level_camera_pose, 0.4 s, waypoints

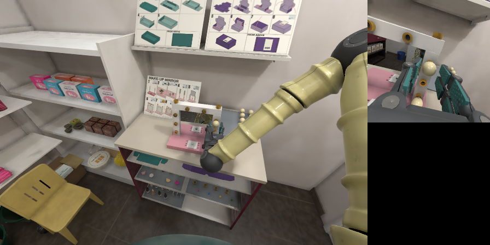R 160 478 550, 24 11 96, 97 0 -24, 43. Base. Camera 676, 0 63 78, 100 0 0
R540619387524511596597500476043 B500500500

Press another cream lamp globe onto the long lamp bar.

R547607385530535589594505466043
